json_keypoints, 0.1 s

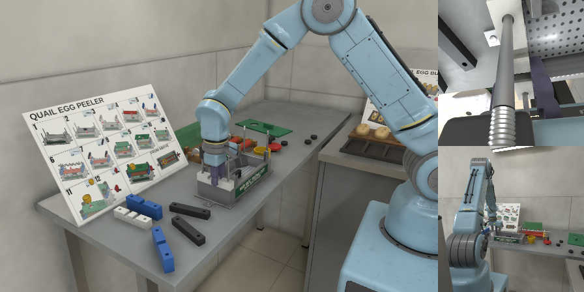R 534 143 69, 0 0 -100, 0 -100 0, 19. Base. Camera 109 755 474, 52 -77 -38, -83 -56 0
{"arm": {"points": [533.8, 143.4, 189.1, 534.3, 162.7, 69.1, 534.3, 123.7, 69.2]}, "base": [0.0, 0.0, 0.000]}

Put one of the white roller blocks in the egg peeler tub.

{"arm": {"points": [533.7, 143.4, 188.1, 534.3, 167.8, 68.1, 534.3, 118.6, 68.2]}}
